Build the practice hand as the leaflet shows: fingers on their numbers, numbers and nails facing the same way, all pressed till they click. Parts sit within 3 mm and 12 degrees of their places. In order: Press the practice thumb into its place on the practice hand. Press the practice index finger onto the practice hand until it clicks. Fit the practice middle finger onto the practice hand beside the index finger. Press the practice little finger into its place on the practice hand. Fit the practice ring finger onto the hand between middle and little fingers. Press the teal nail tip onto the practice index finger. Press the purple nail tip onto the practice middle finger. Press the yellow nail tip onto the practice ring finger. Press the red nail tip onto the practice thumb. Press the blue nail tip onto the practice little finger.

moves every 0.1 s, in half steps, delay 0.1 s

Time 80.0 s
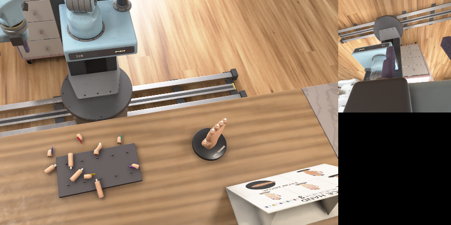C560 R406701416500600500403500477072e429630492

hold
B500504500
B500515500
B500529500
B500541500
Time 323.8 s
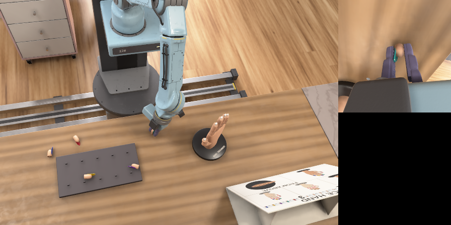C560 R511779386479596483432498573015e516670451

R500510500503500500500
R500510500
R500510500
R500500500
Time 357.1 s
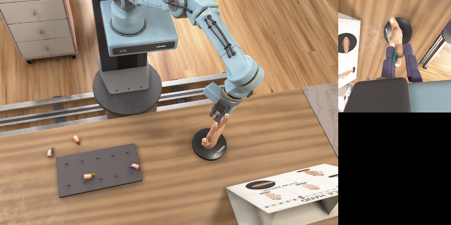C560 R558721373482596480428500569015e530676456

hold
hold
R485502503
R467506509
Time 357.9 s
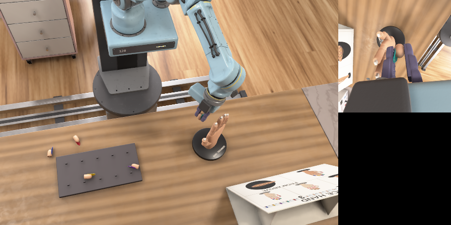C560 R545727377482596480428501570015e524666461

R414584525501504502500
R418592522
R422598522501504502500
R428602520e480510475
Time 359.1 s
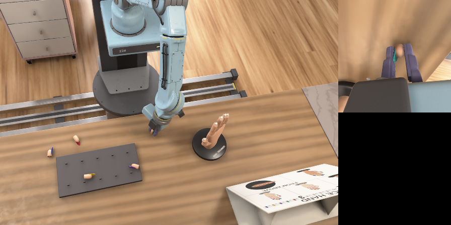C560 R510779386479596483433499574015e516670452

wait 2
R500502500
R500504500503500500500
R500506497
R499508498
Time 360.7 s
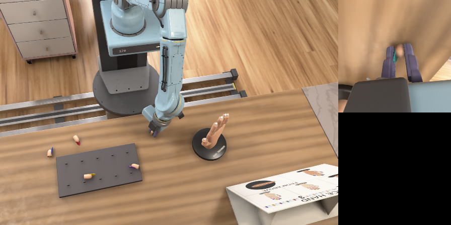C560 R510781386479596484433498574015e516672450

R500500500500500500509
hold
hold
R502500499
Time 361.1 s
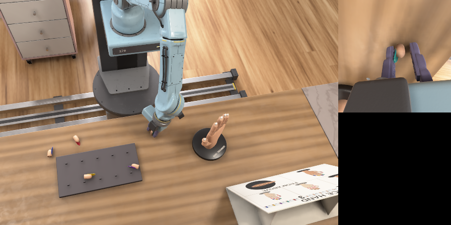C560 R510781386479596484433498574024e516672450

R504500495
R504494495
R503486498
R502470499
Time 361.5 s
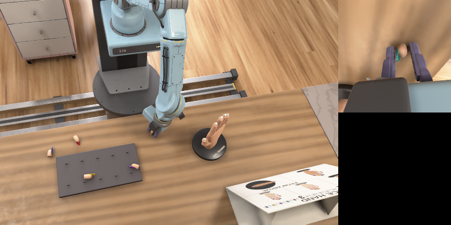C560 R511780385479596484433497574024e516672450

R500454500
R498450501499498498500
R498460501496498498500
R498482501497498500500
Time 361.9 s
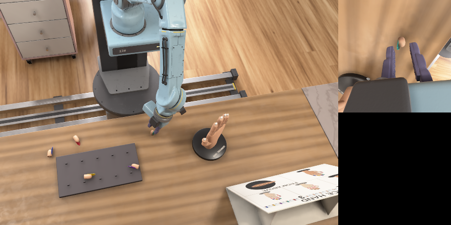C560 R511771385480597483432499573024e514667454

R501502502499498498500
R500508500
hold
hold
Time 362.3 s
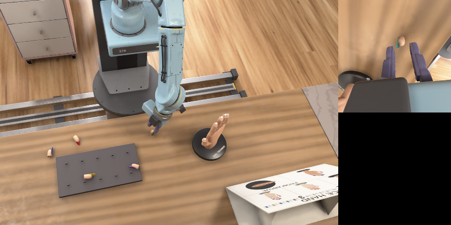C560 R511770386481596482431500573024e514665455

hold
R500506500
R500514500
R502526499
R503536500497502500500
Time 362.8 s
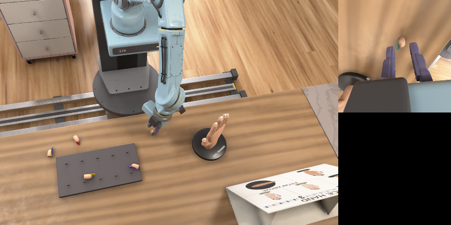C560 R511772386481596482431500573024e514666454

R501538502
R498532501500500500500
R498522501
R498512501
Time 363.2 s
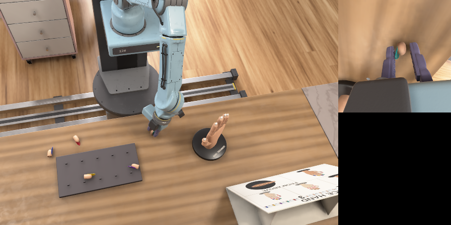C560 R511780386481596481432501573024e516670452

hold
hold
hold
R500500500500500500476
hold
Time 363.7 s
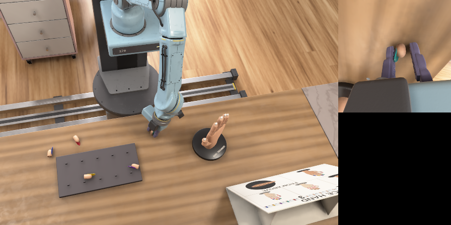C560 R511781386481596481432501573024e516671451

hold
hold
hold
hold
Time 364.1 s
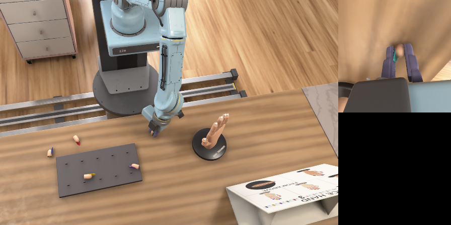C560 R511781386481596481432501573015e516671451

R502498499
R502492499
R506478498
R516460496
R531440492500498500500
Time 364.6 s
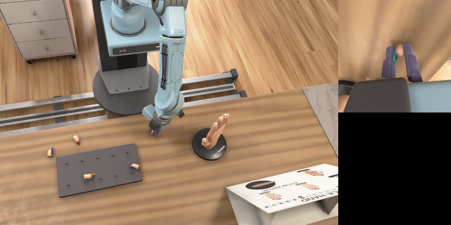C560 R511779386481596481432501573015e516670452

R546424489
R556414485500498500500
R562408483
R563406482498498501500
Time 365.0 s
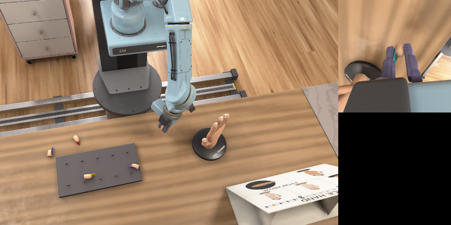C560 R521763383482596481431501572015e517664458

R566408482
R566410482500498500500
R568410481500496500500
R570414481
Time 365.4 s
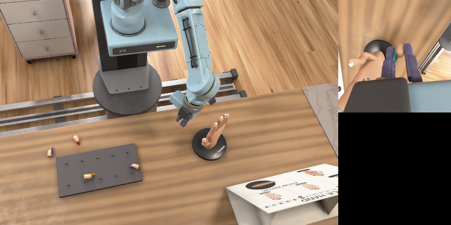C560 R535742379481596480430501571015e521662462

R576418480500498500500
R569436480501498502500
R562458483
R549478487500498500500
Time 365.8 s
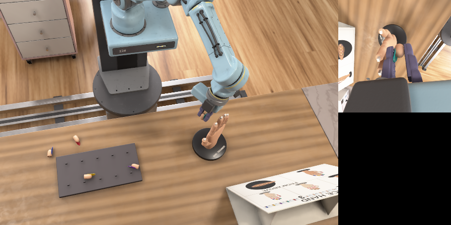C560 R551724375481596480428500570015e526668460

R530496491
R511504495
hold
hold
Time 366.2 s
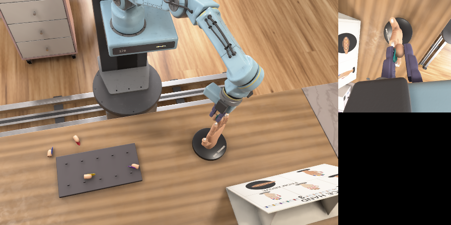C560 R558721373481596480427500569015e530676456

R485502503
R467506506
R443518514
R428536520500502500500
